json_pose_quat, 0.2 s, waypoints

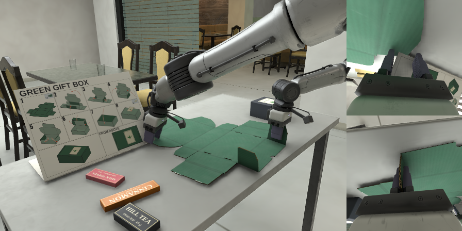R 436 -67 34, 4 7 -100, -37 93 6, 2. L 682 341 30, 23 17 -96, -61 79 0, 45. Base. Camera -226 707 458, 84 -43 -33, -46 -89 -3
{"right": {"position": [0.436, -0.067, 0.034], "rotation": [0.025, -0.189, 0.981, 0.033], "gripper": 0.002}, "left": {"position": [0.682, 0.341, 0.030], "rotation": [0.137, -0.317, 0.937, 0.047], "gripper": 0.045}, "base": [0.000, 0.000, 0.000]}

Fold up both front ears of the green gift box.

{"right": {"position": [0.429, -0.084, 0.028], "rotation": [0.003, -0.176, 0.984, 0.001], "gripper": 0.003}, "left": {"position": [0.685, 0.361, 0.028], "rotation": [0.149, -0.319, 0.935, 0.049], "gripper": 0.043}}
